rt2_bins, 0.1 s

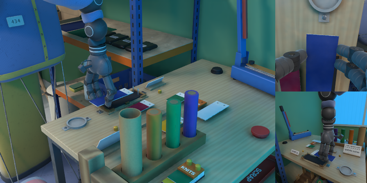R 617 -14 64, 1 0 -100, -99 13 -1, 51, tips 0 -37 176, 15 37 178, -15 36 178. Camera 1415 -710 603, -60 67 -44, 75 66 -2

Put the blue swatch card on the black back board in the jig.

0 127 142 128 128 129 129 194 128 128 128 128 128 128 128 128 128
